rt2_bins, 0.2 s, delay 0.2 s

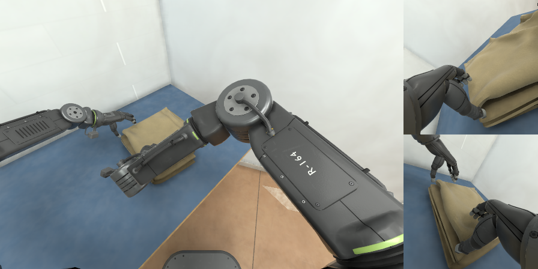R 432 194 95, 22 18 -96, 97 -15 19, 69, tips 13 -2 105, 18 80 105, 4 80 105, -10 80 102, -23 79 90. L 592 323 93, 16 -14 -98, -72 66 -21, 68, tips 13 1 104, 18 -80 105, 3 -79 105, -11 -80 102, -24 -80 90. Base. Head 0 49. Camera 132 3 582, 66 0 -75, 0 -100 0

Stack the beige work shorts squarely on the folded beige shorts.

0 126 121 141 126 126 130 38 128 128 128 128 128 128 128 128 128 128 128 128 128 128 128 122 132 143 126 127 128 38 128 128 128 128 128 128 128 128 128 128 128 128 128 128 128 128 128 128 128 128
